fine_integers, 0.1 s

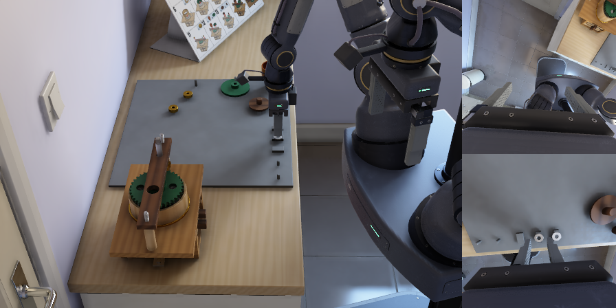R 247 -374 52, 0 0 -100, -30 -96 0, 32. L 267 219 493, 0 0 -100, 0 -100 0, 110. Base. Camera 653 864 1070, -17 -74 -65, -97 25 -4
24664,-37394,5186,31041,-4700,-65,3215,26735,21928,49300,31416,-11,-20,11000,0,0,0

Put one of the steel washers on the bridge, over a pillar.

24620,-37418,4441,31042,-4701,-61,3215,26717,21947,49303,31412,-10,-6,11000,-11,-5,1
